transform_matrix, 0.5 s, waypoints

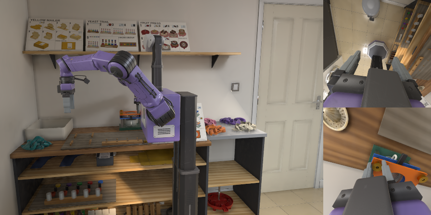R 74 -768 1010, 0 0 -100, 87 49 0, 28. L 499 97 1208, 0 0 -100, 0 -100 0, 94. Base. Camera 273 1319 1417, -18 -97 -17, -98 18 0
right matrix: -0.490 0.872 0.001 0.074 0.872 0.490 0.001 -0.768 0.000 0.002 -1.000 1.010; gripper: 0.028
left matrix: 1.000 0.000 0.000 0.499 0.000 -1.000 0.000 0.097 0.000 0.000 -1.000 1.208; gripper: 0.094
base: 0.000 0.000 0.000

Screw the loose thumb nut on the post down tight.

right matrix: -0.142 0.990 0.001 0.074 0.990 0.142 0.009 -0.768 0.009 0.002 -1.000 1.010; gripper: 0.020
left matrix: 1.000 0.000 0.001 0.499 0.000 -1.000 0.000 0.097 0.001 0.000 -1.000 1.208
